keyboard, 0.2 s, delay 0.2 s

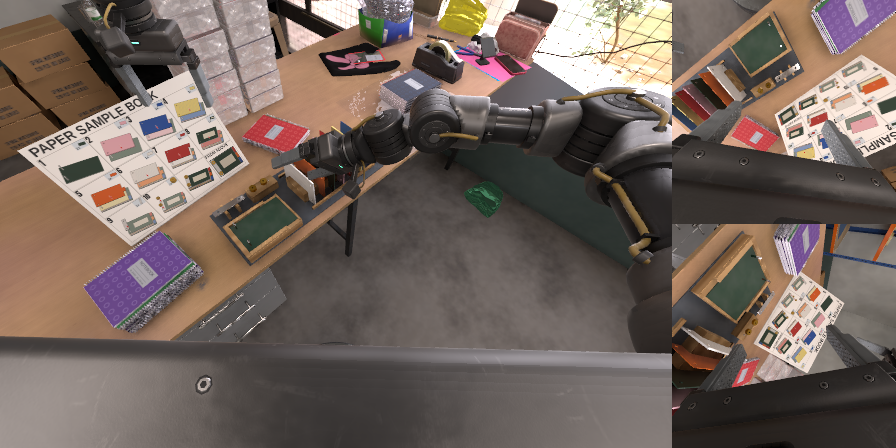R -85 425 401, -86 50 11, -50 -76 -42, 110. L -304 302 467, 0 100 0, -100 0 2, 110. Base. Camera 1426, 0 85 52, 100 0 0

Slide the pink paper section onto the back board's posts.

R> d14 f15 w24 k17 e14 j8
